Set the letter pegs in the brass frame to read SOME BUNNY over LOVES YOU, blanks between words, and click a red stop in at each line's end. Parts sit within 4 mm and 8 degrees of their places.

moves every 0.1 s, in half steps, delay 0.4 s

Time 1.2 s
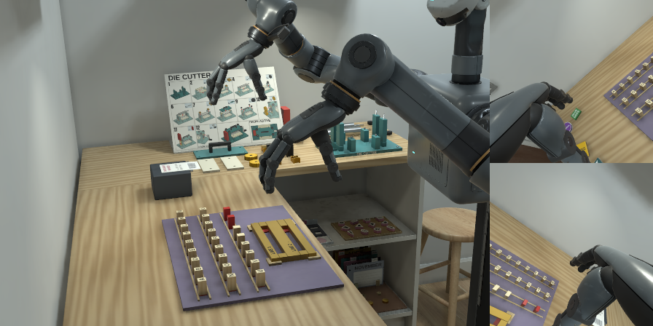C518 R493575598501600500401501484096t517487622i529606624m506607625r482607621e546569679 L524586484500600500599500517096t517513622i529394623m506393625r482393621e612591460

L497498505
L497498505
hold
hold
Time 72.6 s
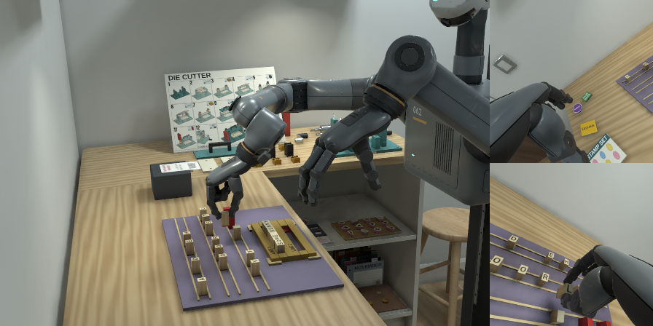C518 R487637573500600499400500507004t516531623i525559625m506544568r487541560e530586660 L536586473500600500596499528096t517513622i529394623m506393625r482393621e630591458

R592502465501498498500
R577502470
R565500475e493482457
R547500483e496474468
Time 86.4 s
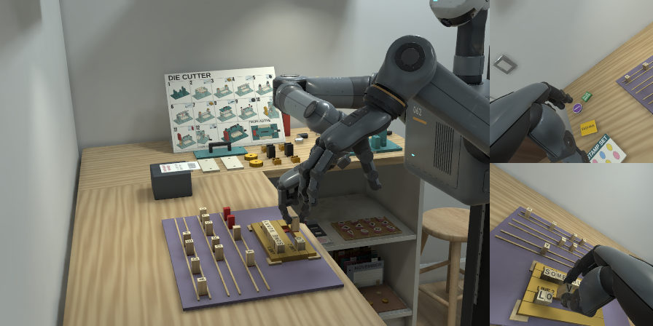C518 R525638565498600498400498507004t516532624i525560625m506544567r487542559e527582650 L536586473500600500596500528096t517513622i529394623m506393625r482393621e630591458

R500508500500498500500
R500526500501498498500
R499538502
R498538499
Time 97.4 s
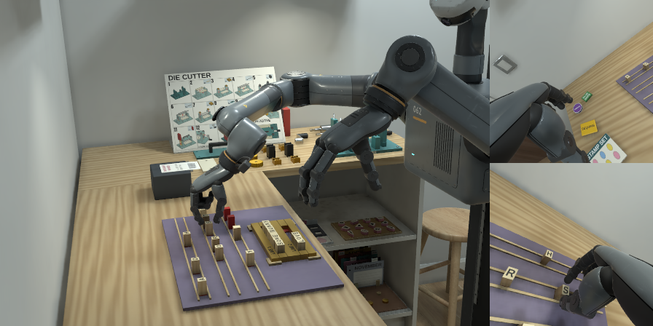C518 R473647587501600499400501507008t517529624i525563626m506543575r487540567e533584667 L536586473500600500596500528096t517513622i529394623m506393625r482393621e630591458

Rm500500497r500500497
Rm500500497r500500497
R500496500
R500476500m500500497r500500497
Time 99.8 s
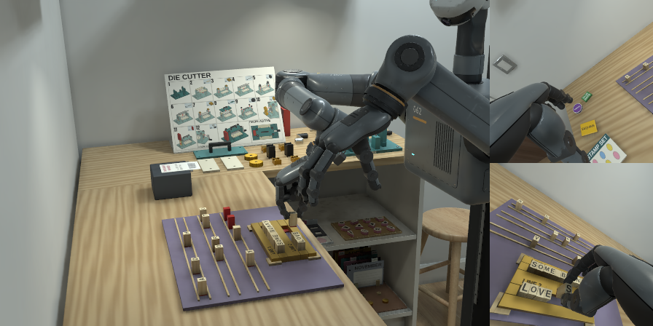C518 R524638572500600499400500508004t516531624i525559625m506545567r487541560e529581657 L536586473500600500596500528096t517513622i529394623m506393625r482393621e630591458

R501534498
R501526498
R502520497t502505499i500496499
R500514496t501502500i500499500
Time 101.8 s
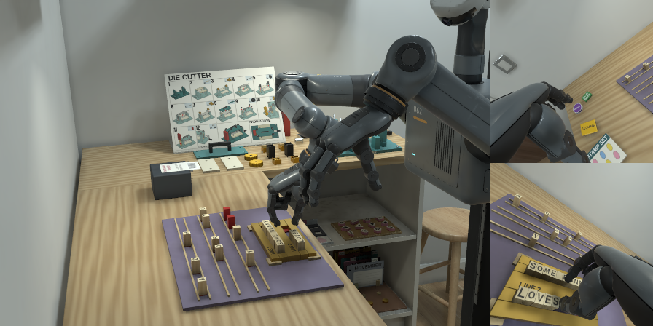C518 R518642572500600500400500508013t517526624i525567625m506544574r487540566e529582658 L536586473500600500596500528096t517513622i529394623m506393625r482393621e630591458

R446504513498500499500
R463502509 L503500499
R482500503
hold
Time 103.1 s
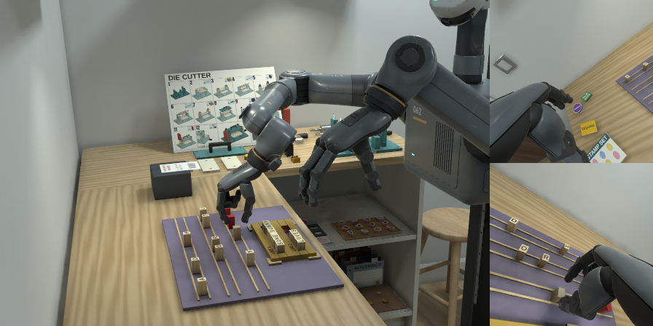C518 R490644579501600499400501507013t517526624i525567625m506544574r487540566e533582666 L536586473500600500596500528096t517513622i529394623m506393625r482393621e630591458

R500504500t501506498i500494498m500500499r500500499
Rm500500497r500500497
R499500502t501507498i499494498 L499498502
Rm500500497r500500497
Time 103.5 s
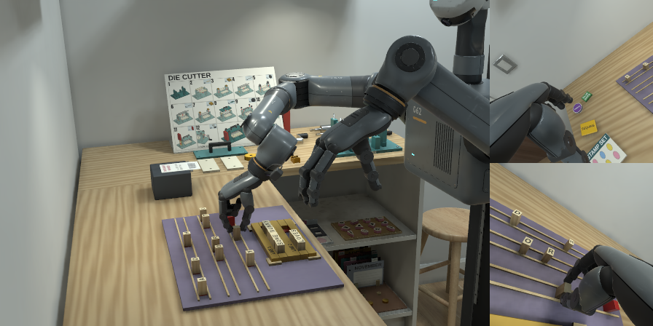C518 R491649579501600499400501507004t517532624i525562626m506544574r487540566e532584665 L536586473500600500596500528096t517513622i529394623m506393625r482393621e630591458

Rm500500497r500500497 L500500500
R502496501
R502476501m500500497r500501498
R505452499
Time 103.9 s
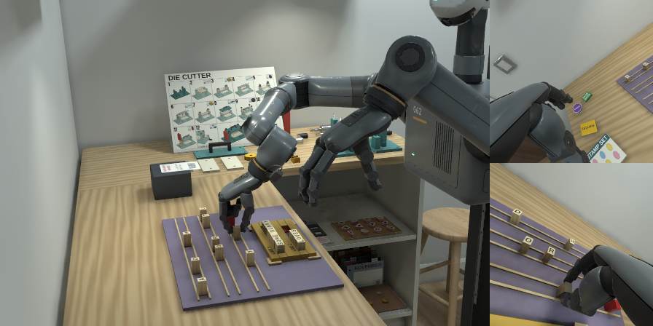C518 R490649579500600499400501507003t516533624i525561625m506544572r487540564e532585665 L536586473500600500596500528096t517513622i529394623m506393625r482393621e630591458

R532444496
R565452491
R590472487
R602492487499500502500
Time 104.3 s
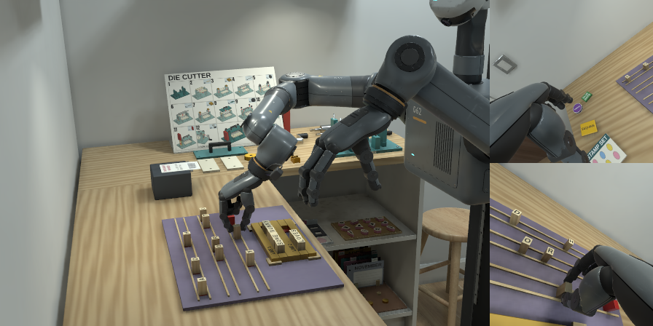C518 R491647580500600499400501507003t516533624i525561625m506544569r487541561e533584666 L536586473500600500596500528096t517513622i529394623m506393625r482393621e630591458

R595502487
R579504490
R560502493
R540502495503500499500
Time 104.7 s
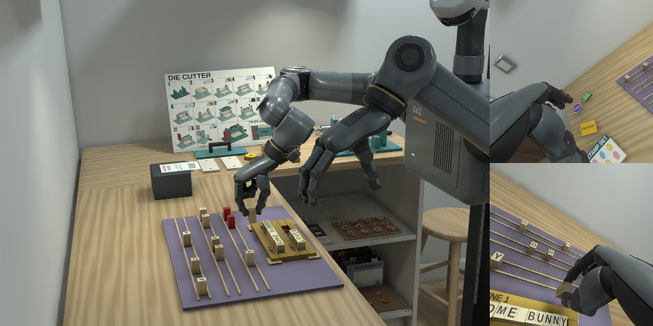C518 R503637578500600499400500507003t516533623i525561625m506544567r487541560e533579666 L536586473500600500596500528096t517513622i529394623m506393625r482393621e630591458

R520502498
R504500500500500500500
hold
hold
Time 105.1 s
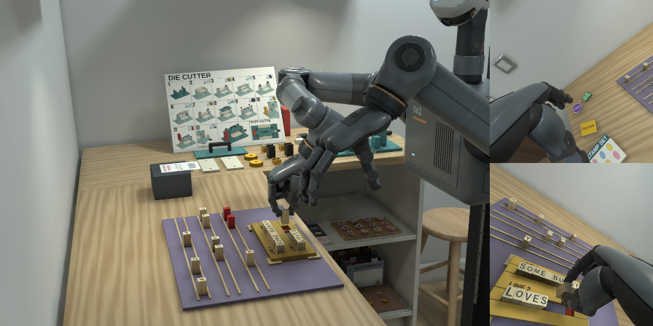C518 R520638576499600499400499507003t516533623i525561625m506544567r487541560e531580663 L536586473500600500596500528096t517513622i529394623m506393625r482393621e630591458

R500518500500502500500
R500536500501504503500
R501538498t502506499i499493498r500500499
R502532497
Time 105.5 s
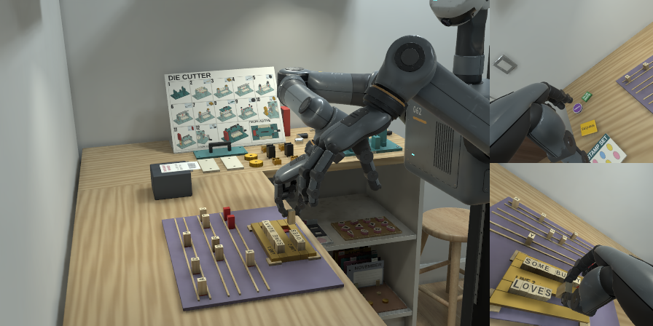C518 R523638576499600499400499507003t516533623i525561625m506544567r487541560e531580662 L536586473500600500596500528096t517513622i529394623m506393625r482393621e630591458

R502526497
R501520498t502505499i500495499
R501514498t501502500i500498500
R501510498t500499500i500501500
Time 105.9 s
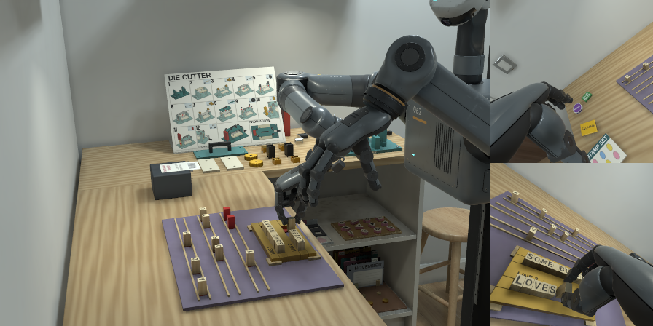C518 R523644575498600500400498508003t516533624i525561625m506544567r487541560e530583660 L536586473500600500596500528096t517513622i529394623m506393625r482393621e630591458

hold
Rt500498499i500502499
R500500500t500497500i500502500
Rt500497500i501503500
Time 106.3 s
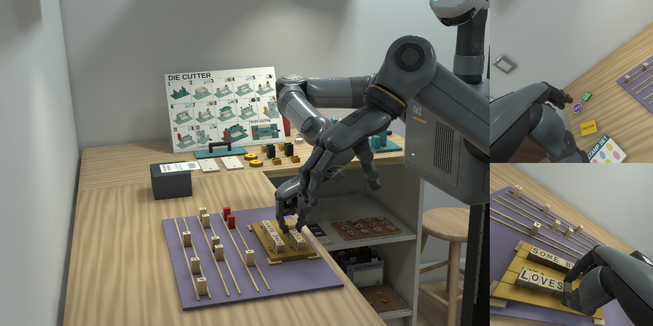C518 R523648575498600500400498508004t517532624i525561626m506544567r487541559e530585659 L536586473500600500596500528096t517513622i529394623m506393625r482393621e630591458

Ri500502500m500500503r500499503
Rm500500505r500499505
R500496500t500498500i500501500m500500505r500499505
R500478500i500502500m500500504r500500504
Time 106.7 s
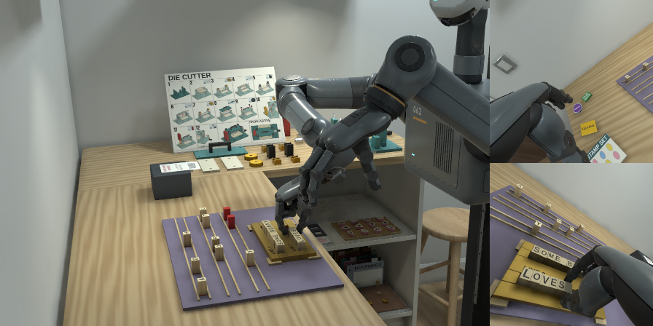C518 R523649575498600500400498508007t516530624i525563625m506544567r487541559e530585659 L536586473500600500596500528096t517513622i529394623m506393625r482393621e630591458

R497462498m500500503
R480462479
R461474455r500500501
R446488437499500497500
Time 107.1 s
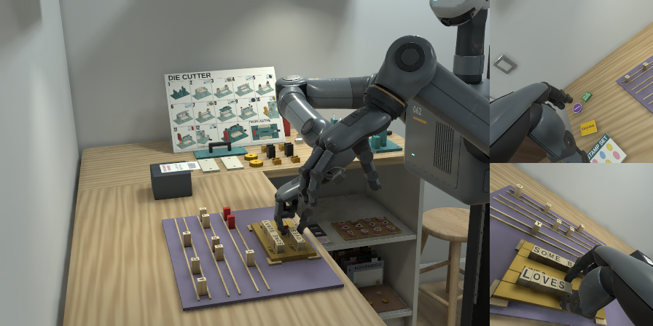C518 R523649575498600500400498508010t516528624i525565625m506544572r487540564e530585659 L536586473500600500596500528096t517513622i529394623m506393625r482393621e630591458

R441500430
R439504429
R440504431498498499500
R449504441
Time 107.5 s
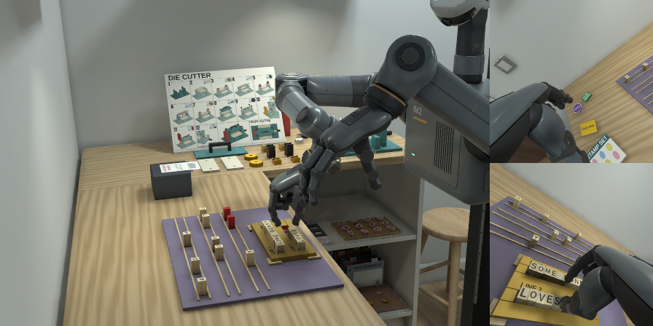C518 R519642570498600500400498508012t516526624i525567625m506544575r487540566e529582655 L536586474500600500596500528096t517513622i529394623m506393625r482393621e630591458

R458504453
R469504466500500500500
R480502479e500512479
R490500490498500499500e500508491
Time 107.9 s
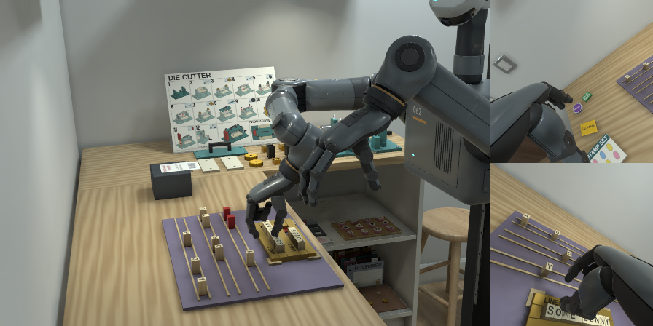C518 R506642554500600500400500508013t516526624i525567625m506544575r487540567e526584642 L536586473500600500596500528096t517513622i529394623m506393625r482393621e630591458

Re500502500
hold
hold
R503512499499500502500
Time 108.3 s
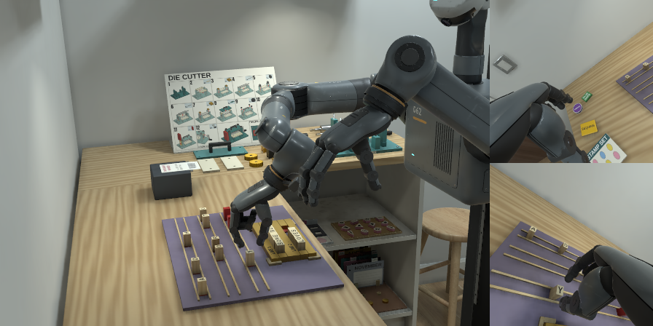C518 R499643546501600500400501508013t516526624i525567625m506544575r487540567e526585634 L536586473500600500596500528096t517513622i529394623m506393625r482393621e630591458

R502526497499502502500t501504500i500497500
R502528497t500506500i499494500
R500522500t500506500
R499514502t500505500i499494500
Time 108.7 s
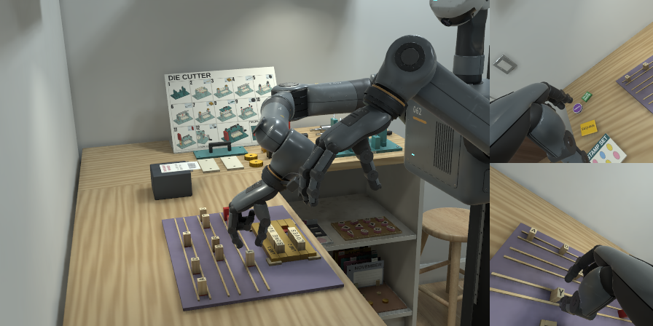C518 R498643546501600499400501508013t516526624i525567625m506544575r487540567e526585634 L536586473500600500596500528096t517513622i529394623m506393625r482393621e630591458

R500508500t500501500i500498500
Rt501504498i500495498m500500499r500500499
Rt501506498i500494498m500500497r500500497
Rt501507498i499493498
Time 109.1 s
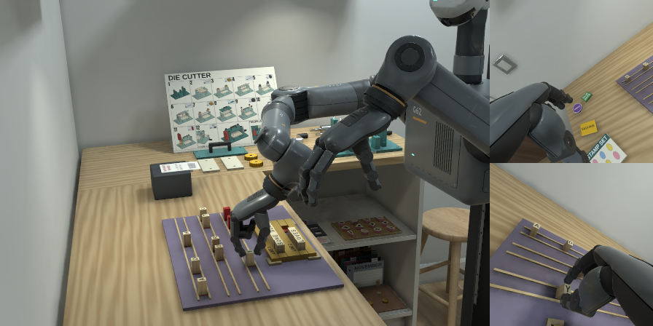C518 R499648545500600499400500509005t517531624i525562625m506544575r487540567e526588633 L536586473500600500596500528096t517513622i529394623m506393625r482393621e630591458

Rm500500497r500500497
R502496501m500500497r500500497
R502476501m500500497r500500497
R502454504
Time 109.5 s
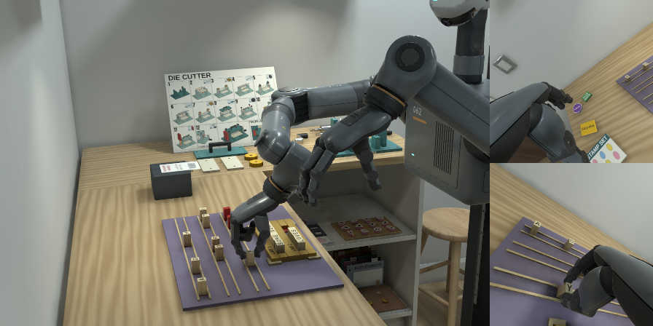C518 R499649545500600499400500509004t516532623i525560625m506544573r487540565e526588633 L536586473500600500596500528096t517513622i529394623m506393625r482393621e630591458

R517446523m500500498r500501498
R533452547499498502500
R546470568
R556490583501498503500
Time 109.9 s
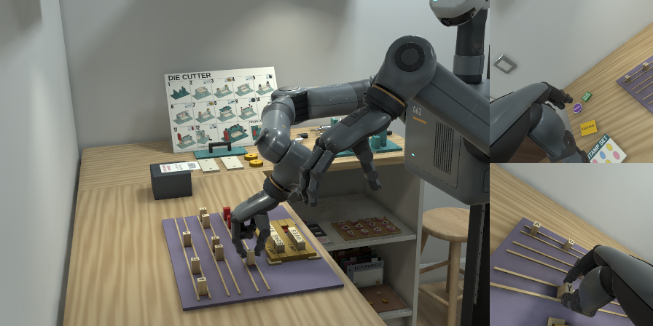C518 R499647545500600499400500509004t516532623i525560625m506544569r487540561e526587633 L536586473500600500596500528096t517513622i529394623m506393625r482393621e630591458

R559502587e515498582
R559504582500500500500
R552502574500500500500
R544502560502498501500
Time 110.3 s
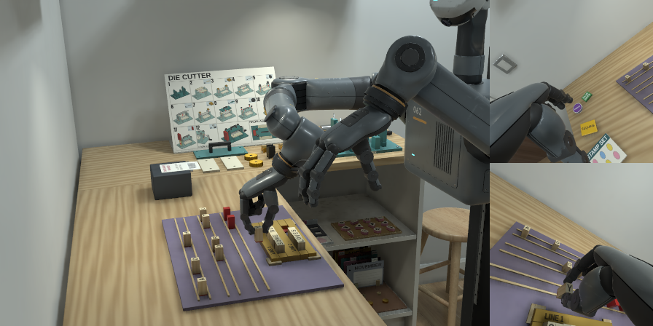C518 R505637554499600498400499508004t516532623i525560625m506544568r487541559e526582643 L536586473500600500596500528096t517513622i529394623m506393625r482393621e630591458

R533502544502498501500
R521502528
R509502512500500500500
R502500504
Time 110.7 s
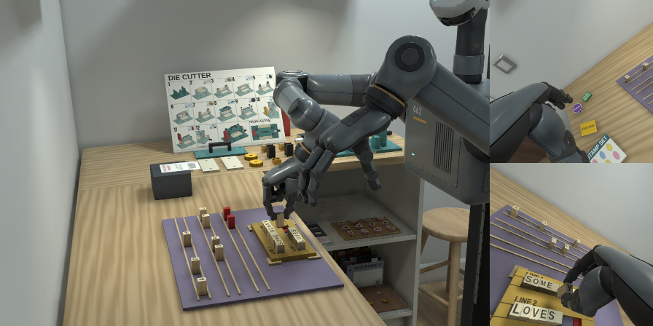C518 R517637572497600497400498507004t516532623i525560625m506544567r487541559e530581660 L536586473500600500596500528096t517513622i529394623m506393625r482393621e630591458

hold
R500500500
R500504500
R501518498500502500500
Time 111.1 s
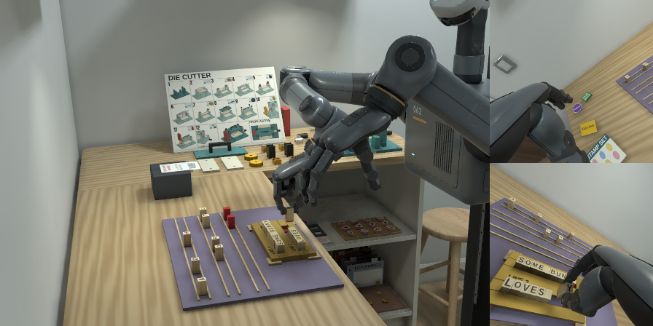C518 R522638579497600497400497506004t516532623i525560625m506544567r487541559e533579666 L536586473500600500596500528096t517513622i529394623m506393625r482393621e630591458

R501534498500506500500
R499538497
R499532497
R501526498
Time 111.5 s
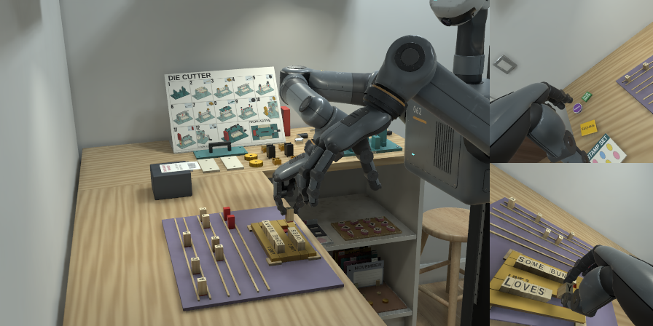C518 R522638579497600497400497506004t516532623i525560625m506544567r487541559e533580666 L536586473500600500596500528096t517513622i529394623m506393625r482393621e630591458

R504520498t502505499i500495498
R501514498t501502500i500498500
R499510497t500499500i500501500
Rt500499500i500501500
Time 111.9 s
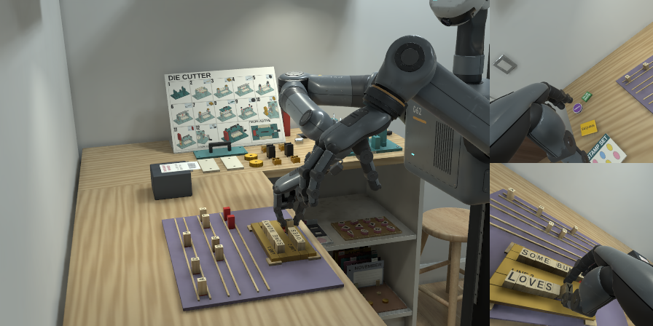C518 R522646578497600498400497509004t516532623i525560625m506544567r487541559e532583664 L536586473500600500596500528096t517513622i529394623m506393625r482393621e630591458

Rt500498500i500502500
Rt500498500i500502500
Rt500497500i500503500
Rt500499500m500500503r500499503
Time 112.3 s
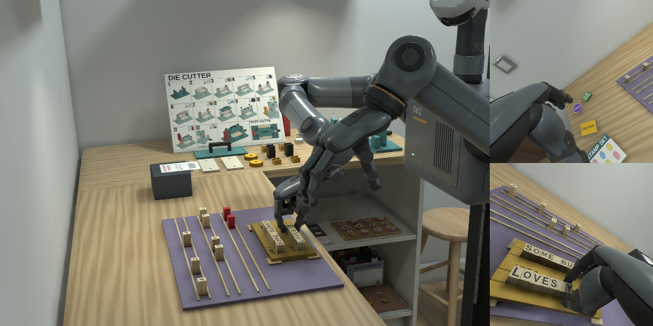C518 R522649578497600498400497509005t516531624i525561625m506544567r487541559e532585663 L536586473500600500596500528096t517513622i529394623m506393625r482393621e630591458

R500500500m500500505r500499505
R500496500t501499500i500501500m500500505r500499505
R500474500t501498500i500502500m500500504r500500504
R493454496
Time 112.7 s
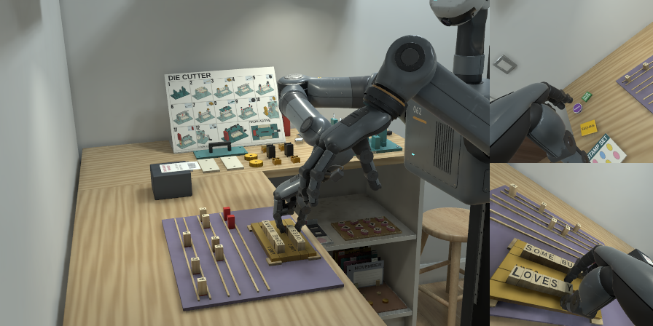C518 R522649578497600498400497509009t516528624i525564625m506544568r487541560e532585663 L536586473500600500596500528096t517513622i529394623m506393625r482393621e630591458

R464462479501500498500
R432480459500500496500m500500501
R412496448
R405502444501498498500
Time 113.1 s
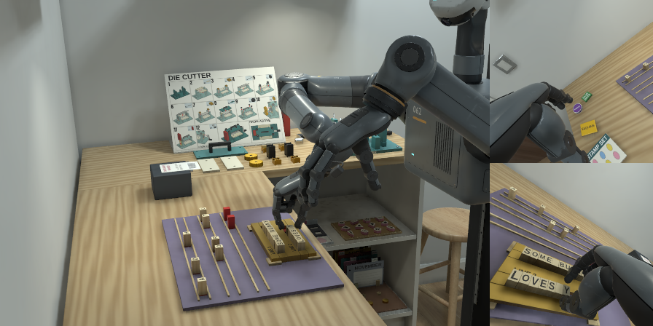C518 R522645577496600498400497508011t517527624i525566625m506544574r487540566e532584663 L536586473500600500596500528096t517513622i529394623m506393625r482393621e630591458

R401504443501498498500
R404506445
R418506451498500499500
R431504460
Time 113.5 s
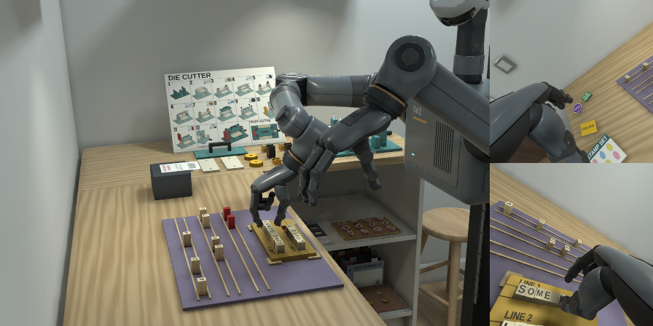C518 R507642569499600498400499508012t517526624i525567625m506544575r487540566e530582658 L536586473500600500596500528096t517513622i529394623m506393625r482393621e630591458

R448504470500500500500
R467502481501498498500
R483500490
hold
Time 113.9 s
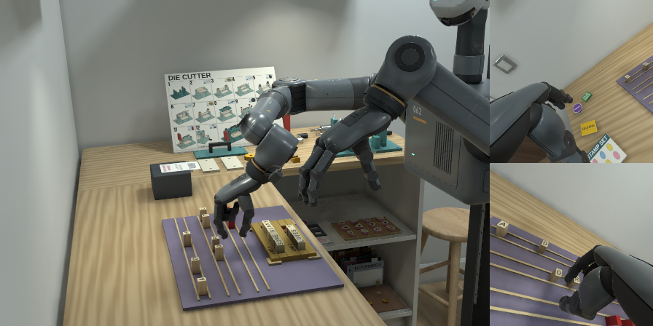C518 R488643557501600499400501508012t517526624i525567625m506544575r487540566e527584646 L536586473500600500596500528096t517513622i529394623m506393625r482393621e630591458

hold
hold
R500512500499502502500
R501524498498502503500t500503500i500495500
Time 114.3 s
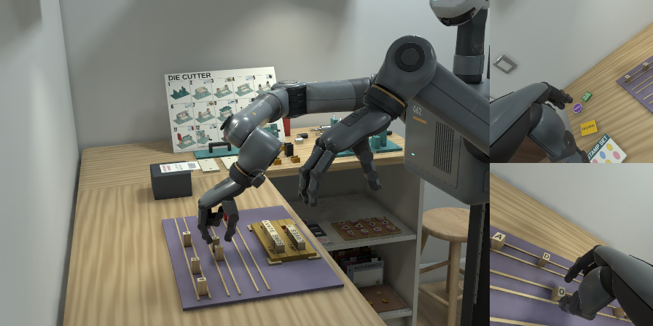C518 R481643553502600499400502507012t517526624i525567625m506544575r487540566e526585639 L536586473500600500596500528096t517513622i529394623m506393625r482393621e630591458

R501526498t500506500i499493500
R500522500i499493500
R500516500t500505500i499493499
R502508501t500501500i500496499
